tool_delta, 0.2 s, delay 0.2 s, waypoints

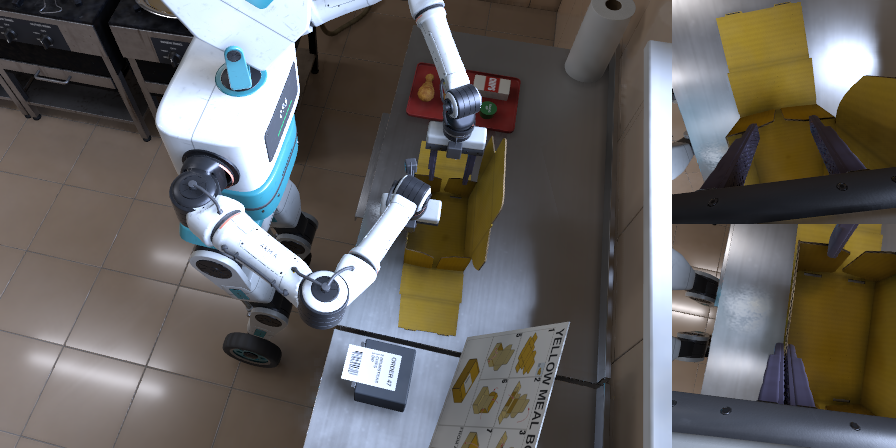R 146 1282 719, 6 96 26, 98 -2 -19, 3. L 248 1246 837, 2 100 -5, 98 -3 -20, 71. Base. Camera 2185, -2 87 49, 100 2 0

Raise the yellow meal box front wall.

R495500511501500504518 L501494509503500500497 B500500500
